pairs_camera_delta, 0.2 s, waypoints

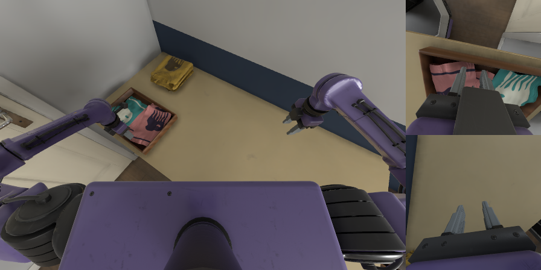R 353 -34 551, 0 41 91, 6 91 -41, 41. L -383 -4 686, 0 42 91, -84 -50 23, 34. Base. Head 0 66. Camera 1486, 0 -41 -91

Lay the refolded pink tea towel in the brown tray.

R: position x=+0 y=+0 z=+0 | L: position x=-2 y=+15 z=+23 | base forward=+0 left=+0 turn_left=+0.0
